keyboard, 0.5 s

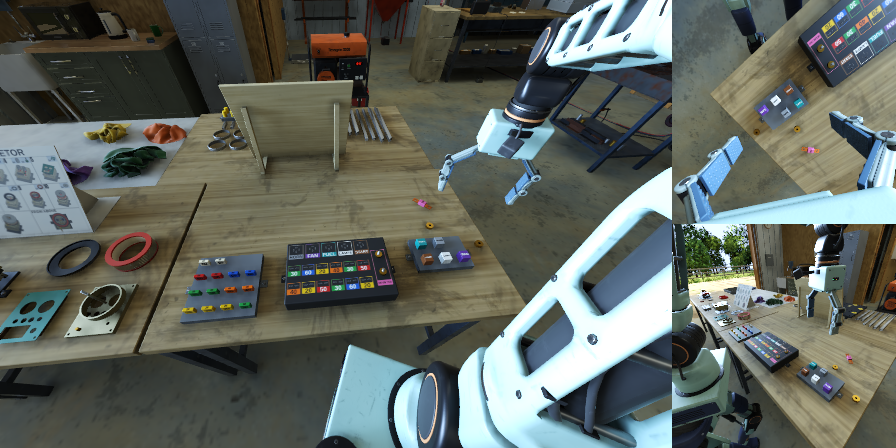R 328 367 396, 0 100 0, -95 0 31, 138. Base. Camera 657, 0 77 64, 100 0 0

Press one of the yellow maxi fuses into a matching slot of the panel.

> a75 f20 s21 q12 x48
